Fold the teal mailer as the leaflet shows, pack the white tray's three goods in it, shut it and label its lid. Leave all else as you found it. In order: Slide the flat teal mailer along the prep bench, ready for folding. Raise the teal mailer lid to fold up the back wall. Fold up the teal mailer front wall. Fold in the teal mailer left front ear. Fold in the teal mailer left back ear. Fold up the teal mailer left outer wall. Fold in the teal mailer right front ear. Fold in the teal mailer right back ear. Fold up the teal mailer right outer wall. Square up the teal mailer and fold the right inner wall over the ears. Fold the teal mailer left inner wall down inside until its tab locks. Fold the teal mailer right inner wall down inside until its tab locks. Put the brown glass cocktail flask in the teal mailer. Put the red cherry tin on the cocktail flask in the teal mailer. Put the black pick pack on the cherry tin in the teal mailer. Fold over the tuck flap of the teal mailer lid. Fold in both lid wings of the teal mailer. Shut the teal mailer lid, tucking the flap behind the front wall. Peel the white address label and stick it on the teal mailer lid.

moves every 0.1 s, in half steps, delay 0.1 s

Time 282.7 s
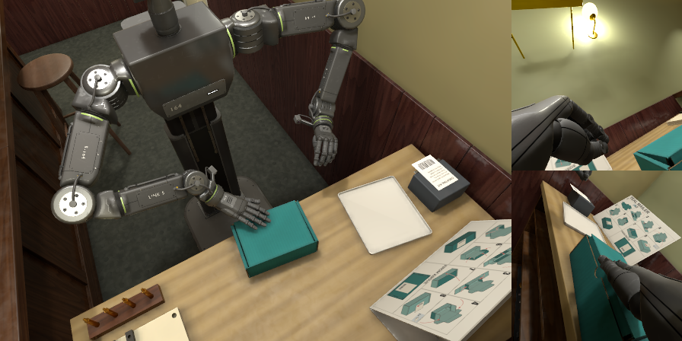C553 R466728372514599495594486469026t547587562i523621581m503630584r486622581l466603571e371665351 L524702401479556420484579559000t512465604i518457605m504459605r489458602l477456592e551642494

R499526502i500499502m501498502
Ri500500501m502498503
R497508501m502497504r500499501
Ri500500499
R500504500501500503500i500499501
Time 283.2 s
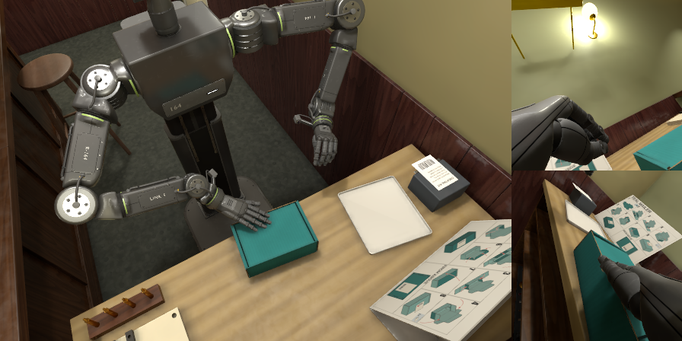C553 R465731372515599495594484470027t547587562i523622580m503632582r486623580l466603571e371667353 L524702401479556420484579559000t512465604i518457605m504459605r489458602l477456592e551642494

Rm502496505r499499501
Rm502495506r499498502
Ri499498501r499499500
Ri499499501m502495506r499498501 Lt500502500i500496501m500498500
R497506501m502494506r499499500 Lt500516503i502484504m500489503r502507493l502503498
Ri500498502m502494507r499498500 Lt499531503i503466502m500472504r503514476l507511488
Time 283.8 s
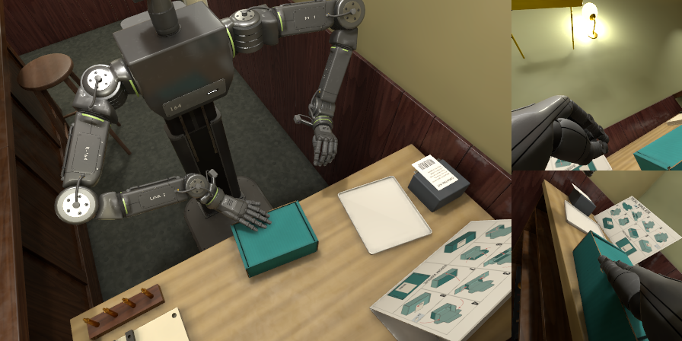C553 R466731372515599494594484470026t547587562i522620581m503631583r485622582l466603571e371668353 L524702401479556420484579559000t512465604i518456606m504458605r489458602l477456592e551642494

Ri500499501m502493507r499499499 Lt500540500i501464500m501457501r502510461l508514471
Ri500499501m502493508r499499498 Lt501530498i500469496m502466499r501502464l505509466
Ri500498502m502492508r499499499 Lt501520496m502480497l500501472
Ri500498502m502492509r499499499 Lm501490497l499497487
Rm502491509r500499502 Ll500498495
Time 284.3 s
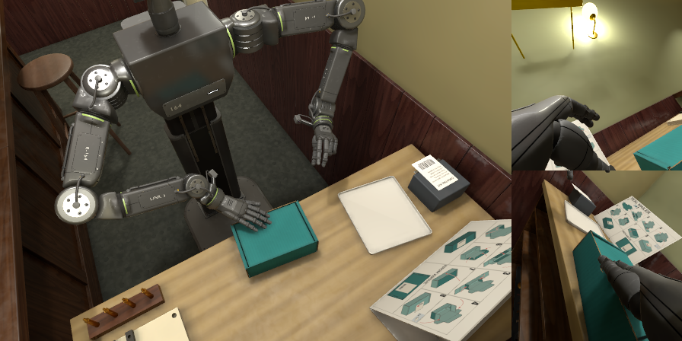C553 R466731372516599494594483470026t547587562i523621581m504631583r485622580l466603571e371668353 L524702401479556420484579559078t512506605i520414605m505416607r492469559l484470557e551642494

R500504500i500498503r501500502 L504498502498498499500t500498501i500503501m500499499r499498497l499499497
R515504492m502491510r501500503 L526496507496486495500t500491501i500509501m500507500
R533504481502498505500i499498503r501500502 L548494512494472490500t500488501i500512501m500511500
R548506474i499499501 L566492517491462484500t500489501i500510500m500511500e487508529
R554506468502496505500m500491509 L572492518490456481500t500493500i500509499m500511499e490508527
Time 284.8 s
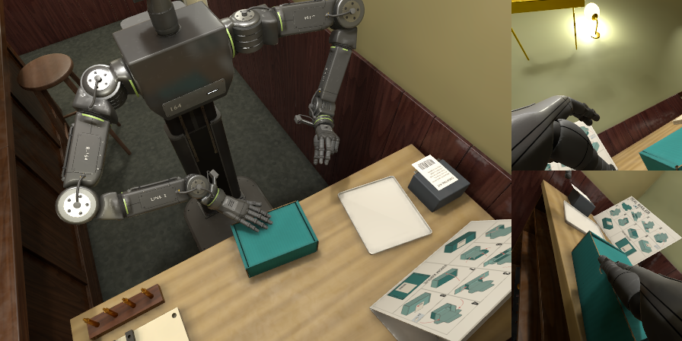C553 R467731371516599495594483470025t547587562i523620582m505630584r485622581l466603571e372668352 L527701401484555418483580557073t512504604i520420606m505417606r491466555l482467550e550642495

R541508474m499491509 L576494519490452481500i500510500m500512500e492512514
R525504484 L579492518490450481500t500498498i500511500m500512500e495510509
R509484491m498491510 L588494522490452481500t500493499i500511500m500512500e496508507
R502460496m497491509 L600494529490452481500t500489500i500505500m500505500e496506507
R501438498i500501499 L616496538492458482500t500488500i500504500m500504500
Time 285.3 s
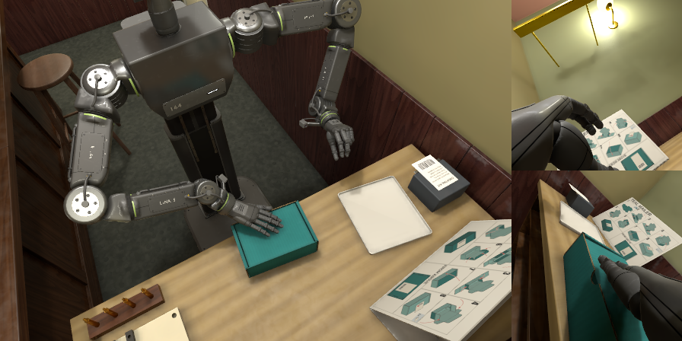C553 R474730367516598494594483472024t547587562i522619582m507628586r486622582l466603571e378666351 L543700405517549414477586545046t513494605i520435606m505435605r491466555l482468550e549644498

R496428495m496492507e500444479 L628498544491462484500t500498500i500503500m500502500
R468436480m499504496e470442484 L632498551492464485500t500495499i500506499m500506499r500500498l501499498
R437452457m500507493 L633498552491466486500t500498500i500501500m500501500r501500500l501500500
R413468437 L633498552493466487500t500496500i500501500m500501500
R402476429502502501500m500505495 L634498550493468487500i500497500m500498500r500500501l500500501
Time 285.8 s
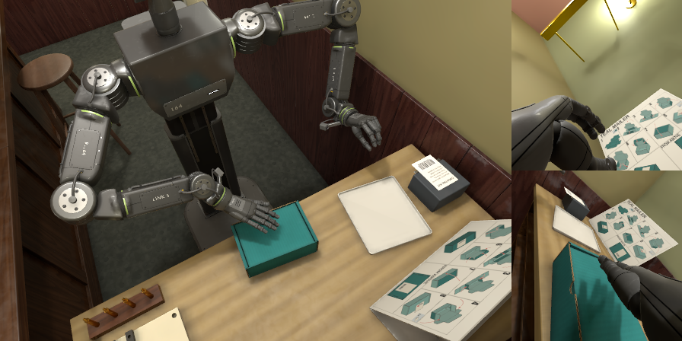C553 R472719364514599495595485472022t547587562i522620582m503624591r486622582l466603571e375657348 L568700413543541420476591534030t513484604i520442605m505441605r492466554l482467549e548644500

R399478425 L637498549493468487500m500499500
R399480425e404442521 L631500548493468487500
R399480425 L596498536
R406480431 L554498522
R428484448500502500500
